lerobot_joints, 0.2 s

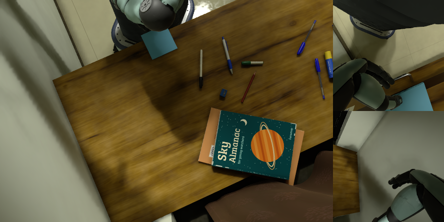R joints 144 49 -89 95 -105 102 -137, 405 -15 523, 0 0 -100, 100 0 0, 81, tips 13 -10 103, 18 89 104, 3 90 105. L joints 84 11 -114 107 -143 110 156, 268 117 5, 32 89 -31, 11 29 95, 23, tips 13 -21 104, 17 -57 105, 4 -57 105. Torso joints 321. Camera 650 333 1087, -11 -4 -99, -35 94 0
{"right_j1.pos": 143.8, "right_j2.pos": 49.1, "right_j3.pos": -89.5, "right_j4.pos": 94.7, "right_j5.pos": -104.8, "right_j6.pos": 101.8, "right_j7.pos": -136.9, "right_grip.pos": 100, "right_thumb_x.pos": 12.6, "right_thumb_y.pos": -10.3, "right_thumb_z.pos": 103.3, "right_index_x.pos": 17.8, "right_index_y.pos": 89.0, "right_index_z.pos": 104.3, "right_middle_x.pos": 3.4, "right_middle_y.pos": 89.6, "right_middle_z.pos": 105.3, "left_j1.pos": 84.5, "left_j2.pos": 10.7, "left_j3.pos": -114.4, "left_j4.pos": 107.3, "left_j5.pos": -143.3, "left_j6.pos": 109.6, "left_j7.pos": 156.2, "left_grip.pos": 29, "left_thumb_x.pos": 12.9, "left_thumb_y.pos": -21.0, "left_thumb_z.pos": 104.2, "left_index_x.pos": 17.3, "left_index_y.pos": -56.8, "left_index_z.pos": 105.3, "left_middle_x.pos": 3.9, "left_middle_y.pos": -57.3, "left_middle_z.pos": 105.1, "t1.pos": 321.1}

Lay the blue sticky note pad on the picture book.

{"right_j1.pos": 143.8, "right_j2.pos": 49.2, "right_j3.pos": -89.5, "right_j4.pos": 94.7, "right_j5.pos": -104.8, "right_j6.pos": 101.8, "right_j7.pos": -136.9, "right_grip.pos": 100, "right_thumb_x.pos": 12.6, "right_thumb_y.pos": -10.3, "right_thumb_z.pos": 103.3, "right_index_x.pos": 17.8, "right_index_y.pos": 89.0, "right_index_z.pos": 104.3, "right_middle_x.pos": 3.4, "right_middle_y.pos": 89.6, "right_middle_z.pos": 105.3, "left_j1.pos": 84.3, "left_j2.pos": 13.9, "left_j3.pos": -115.6, "left_j4.pos": 108.6, "left_j5.pos": -144.2, "left_j6.pos": 108.0, "left_j7.pos": 155.7, "left_grip.pos": 21, "left_thumb_x.pos": 12.9, "left_thumb_y.pos": -24.3, "left_thumb_z.pos": 104.2, "left_index_x.pos": 17.3, "left_index_y.pos": -53.8, "left_index_z.pos": 105.3, "left_middle_x.pos": 3.4, "left_middle_y.pos": -54.8, "left_middle_z.pos": 105.1, "t1.pos": 321.1}
